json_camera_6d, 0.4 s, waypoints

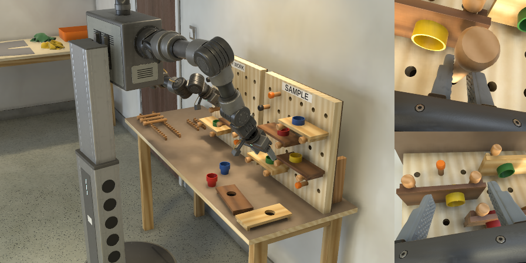R 260 87 1954, 47 54 70, -69 -27 67, 70. L 128 -113 2481, 64 53 55, -44 -34 83, 18. Base. Camera 1076, -1 -93 -38
{"right": {"position": [0.260, 0.087, 1.954], "rotation": [-0.549, 0.799, -0.247, -0.694, -0.270, 0.668], "gripper": 0.070}, "left": {"position": [0.128, -0.113, 2.481], "rotation": [-0.627, 0.779, -0.016, -0.440, -0.337, 0.832], "gripper": 0.018}, "base": [0.000, 0.000, 0.000]}

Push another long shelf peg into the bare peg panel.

{"right": {"position": [0.261, 0.086, 1.954], "rotation": [-0.551, 0.798, -0.244, -0.688, -0.269, 0.674], "gripper": 0.070}, "left": {"position": [0.131, -0.114, 2.483], "rotation": [-0.618, 0.786, -0.005, -0.441, -0.342, 0.830], "gripper": 0.000}, "base": [0.000, 0.000, 0.000]}
